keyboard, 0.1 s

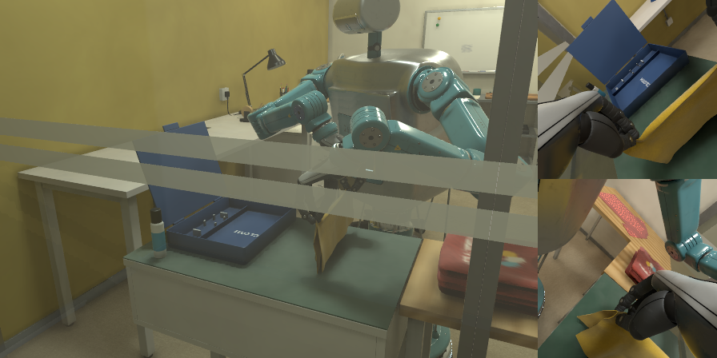R 190 342 995, -2 100 -2, 86 1 -50, 0, tips 17 44 122, 25 55 125, 5 53 124. L 95 344 821, 1 100 0, 88 -1 -47, 0, tips 13 -47 122, 22 -51 125, 3 -54 124. Base. Camera 471, -1 30 95, 100 2 0

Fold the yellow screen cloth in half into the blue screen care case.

-
